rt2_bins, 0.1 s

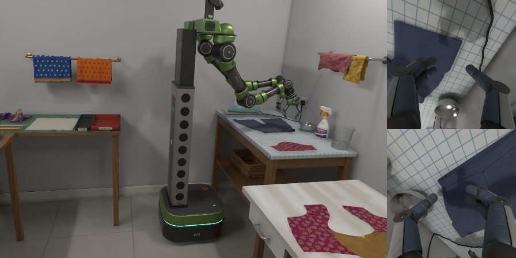R 681 -129 962, 1 0 -100, -93 38 0, 54, tips 0 -36 145, 12 35 147, -12 35 147. L 763 140 962, 0 0 -100, 97 26 0, 55, tips 0 37 145, 12 -35 147, -12 -35 147. Base. Camera -523 -2028 1478, 23 93 -30, 97 -22 6

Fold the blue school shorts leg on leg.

0 128 128 122 128 128 128 144 128 128 128 128 128 128 128 128 128 128 128 122 128 128 128 144 128 128 128 128 128 128 128 128 128 128 128 128
